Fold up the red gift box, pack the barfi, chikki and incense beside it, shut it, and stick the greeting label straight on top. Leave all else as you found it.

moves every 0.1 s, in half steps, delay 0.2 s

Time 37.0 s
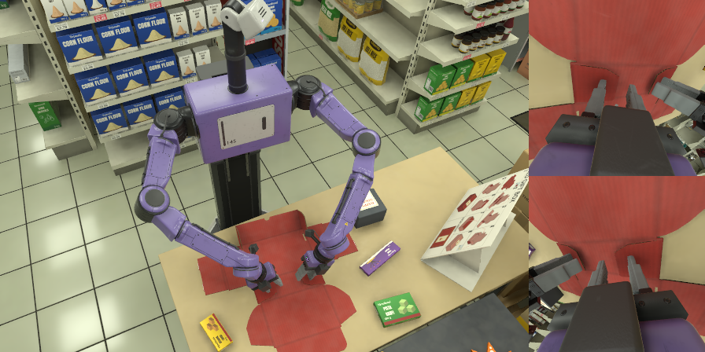C550 R497833414539591512412540474040e407745438 L523833422461591489412459474039e575747497

R435490483489500536500 L566488519511500464500e496466493
R429506485491500536500 L568504527511500466500e499470498
R423508515495500526500 L555508555507500475500e523472516
R422500553496500516500e446470507 L537502587504500486500e547466543
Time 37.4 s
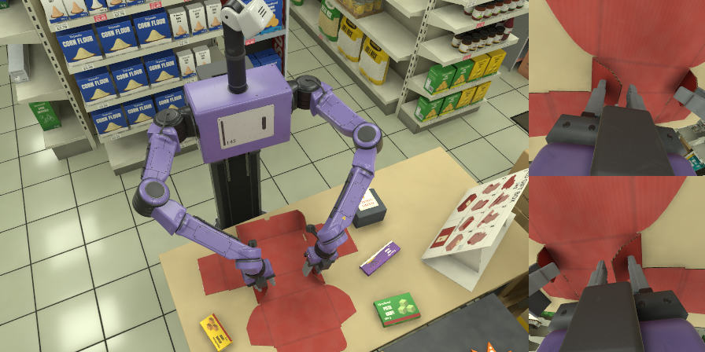C550 R489827412521598506407522472040e409736438 L530827424479598494406478472040e575739496

R420496585e424470511 L519498613e562466564
R418500594e419476517 L518500622501500498500e563472569
R405506568e409484524 L544504610e561482574
R387508534e399492533 L577508590e561490585
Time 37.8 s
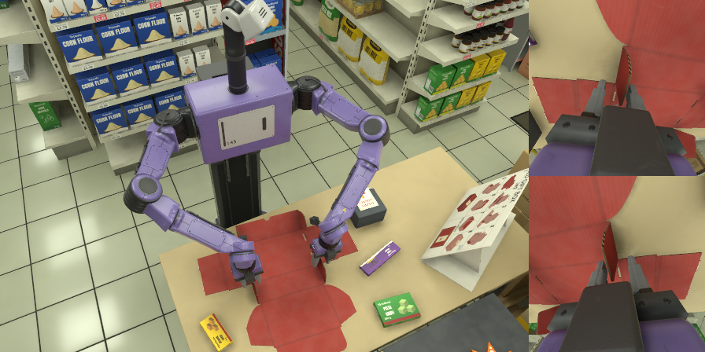C550 R476828418510600503405510472040e402731439 L538828436490599497405490472040e581734502

R372510509e389500542 L603510577502500499500e558498596
R368510502501500502500e388506552 L610510573e555504599
R370514502e399512555 L607514571e547510599
R382522502501500502500e410518557 L598522566
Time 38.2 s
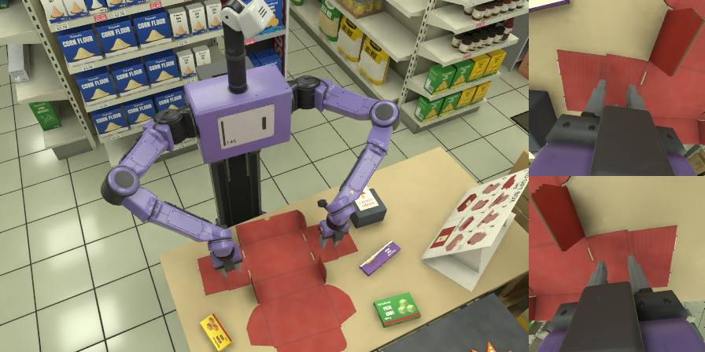C550 R455829426510600502405510472040e380729446 L552829454491600498405491472040e594732520

R415532501 L569534547
R454540500 L538540525
R483538499 L514536506
R495532497 L504530501
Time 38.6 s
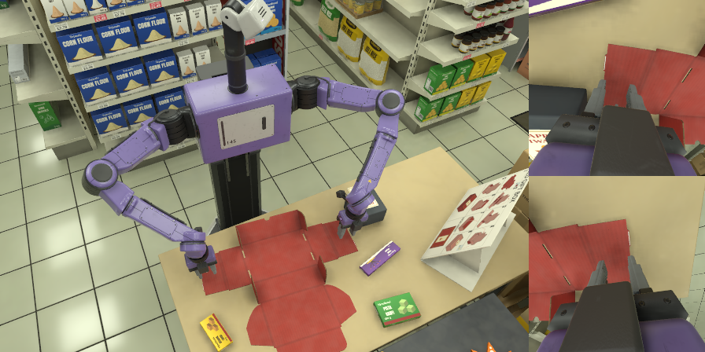C550 R438832426509600502405509472040e369731453 L566833464491600498405491472040e599734532

L500518500
hold
hold
R509504502 L491504496
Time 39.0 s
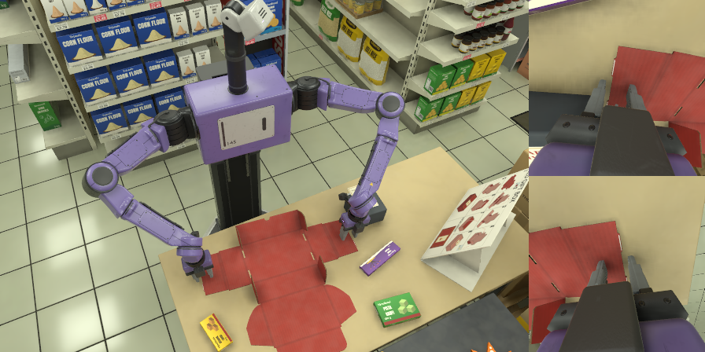C550 R436838426509600503405509472040e369733452 L568838465491600498405491472040e598736531

R519504501 L483504492
R523504502501500502500 L479504491502500499500
R523502502499500504500 L481502491501500498500
R516492499496500509500 L483492492504500491500
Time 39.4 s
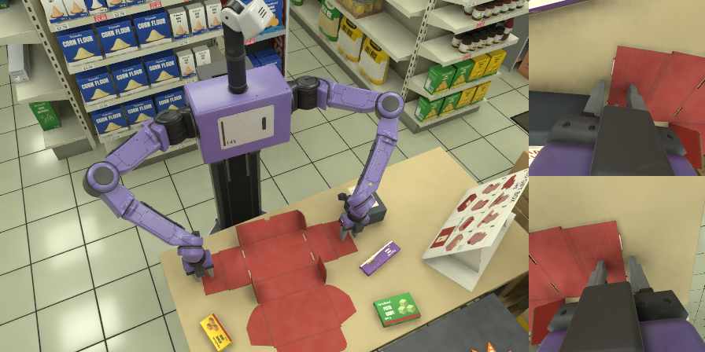C550 R437838426508600502405508471041e371733451 L567838465492600498404492472041e598735530

R513478501496500516500 L486478494504500484500
R518464503493500525500e545472475 L479464493507500475500
R525454507491500534500e567464466 L473454491509500466500e468460438
R534450511488500539500 L464450489512502461500e455456421
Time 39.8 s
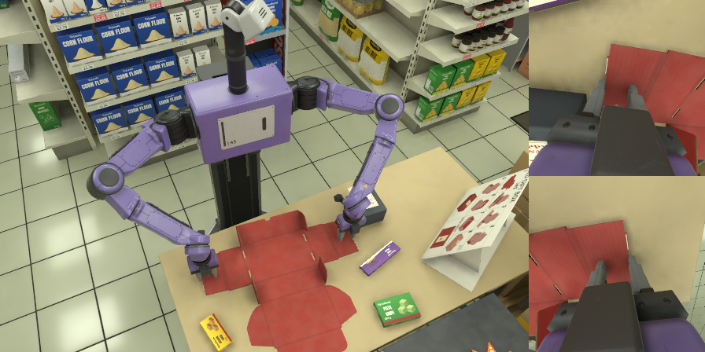C550 R439837426501600501404502472042e375731449 L565837464498600500404498471042e597734526

R543454513488498539507 L457454487511500459507e445462416
R551460513489498534500 L451460483509502464500
R556468515491498526500 L446468480507502473500
R565476517497498503500 L438476478499502498500
